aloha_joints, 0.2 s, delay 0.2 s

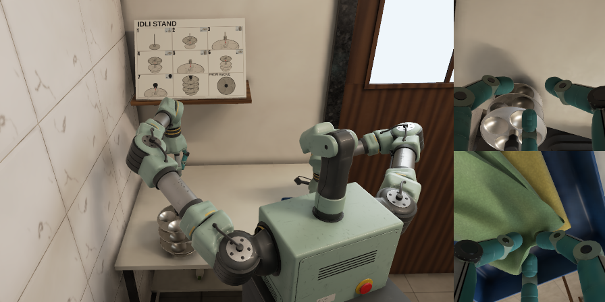R joints 102 52 -116 123 -121 92 -58, 400 -270 45, -3 -8 -100, 18 -98 7, 19, tips 0 -18 147, 15 8 147, -15 9 146. L joints 113 25 -115 62 -99 106 -61, 617 225 219, 0 0 -100, 51 -86 0, 40, tips 0 28 146, 24 -14 147, -24 -14 146. Torso joints 309. Base. Camera -498 429 959, 81 -29 -51, -35 -94 -2
[1.977, 0.439, -2.006, 1.079, -1.724, 1.852, -1.071, 0.28, 0.000, 0.028, 0.146, 0.024, -0.014, 0.147, -0.024, -0.014, 0.146, 1.776, 0.908, -2.025, 2.147, -2.105, 1.606, -1.010, 0.13, 0.000, -0.018, 0.147, 0.015, 0.008, 0.147, -0.015, 0.009, 0.146, 0.309, 0.000, 0.000, 0.000]

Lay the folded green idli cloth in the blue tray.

[1.977, 0.439, -2.006, 1.078, -1.724, 1.852, -1.072, 0.28, 0.000, 0.028, 0.147, 0.024, -0.014, 0.147, -0.024, -0.014, 0.147, 1.838, 0.916, -1.947, 2.159, -2.014, 1.623, -1.029, 0.13, 0.000, -0.017, 0.146, 0.014, 0.009, 0.146, -0.015, 0.009, 0.146, 0.309, 0.000, 0.000, 0.000]
